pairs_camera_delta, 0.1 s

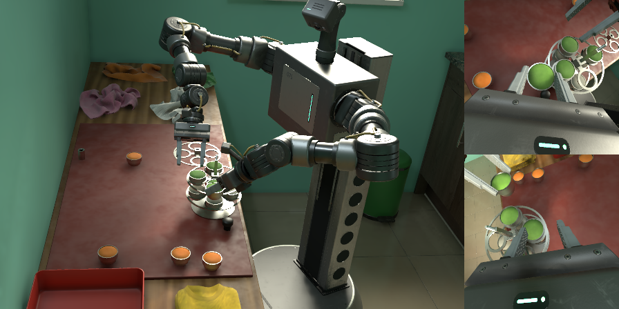R -129 23 1774, -4 96 -26, -100 -5 -6, 59. L -48 93 1654, -63 37 68, 57 -37 73, 51. Base. Camera 1083, 8 -86 -50

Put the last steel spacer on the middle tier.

R: position x=-50 y=-9 z=+28 rotation rx=-0.4 ry=+5.2 rz=+3.0 | L: position x=+54 y=-20 z=+17 rotation rx=-0.5 ry=+6.0 rz=+3.5 grip=-8 | base forward=+0 left=+0 turn_left=+0.0
